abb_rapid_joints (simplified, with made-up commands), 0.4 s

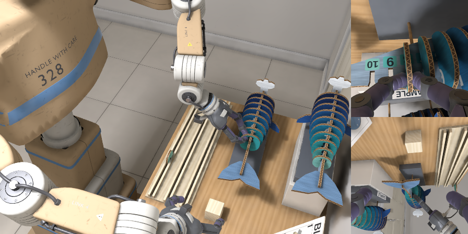R joints 80 25 -74 41 -71 29 -64, 543 -161 208, 11 74 -67, -99 15 0, 89, tips 0 -53 146, 0 53 146. L joints 89 5 -115 79 -67 -41 86, 558 167 139, 67 21 -71, -20 97 9, 1, tips 0 9 146, 0 -8 146. Torso joints 565. Base. Camera 678 -601 1007, -28 63 -73, 91 41 0
T_ROB_R: MoveAbsJ [80.3,25.2,-73.9,41.2,-70.7,29.2,-63.7], v10, fine, tool0;
T_ROB_R: g_MoveTo 89.4;
T_ROB_R: Set_thumb [0.0,-53.4,145.8];
T_ROB_R: Set_index [0.0,52.7,146.3];
T_ROB_L: MoveAbsJ [89.3,5.1,-114.9,79.2,-67.2,-41.3,85.6], v10, fine, tool0;
T_ROB_L: g_MoveTo 0.7;
T_ROB_L: Set_thumb [0.0,9.2,145.7];
T_ROB_L: Set_index [0.0,-8.2,146.0];
Set_torso [565.2];
Set_base [0.0,0.0,0.0];

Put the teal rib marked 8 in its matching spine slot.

T_ROB_R: MoveAbsJ [80.3,25.2,-73.9,41.3,-70.7,29.2,-63.7], v10, fine, tool0;
T_ROB_R: g_MoveTo 89.3;
T_ROB_R: Set_thumb [0.0,-53.5,145.8];
T_ROB_R: Set_index [0.0,53.0,146.3];
T_ROB_L: g_MoveTo 8.4;
T_ROB_L: Set_thumb [0.0,13.0,145.8];
T_ROB_L: Set_index [0.0,-11.5,146.1];
Set_base [0.0,0.1,0.0];
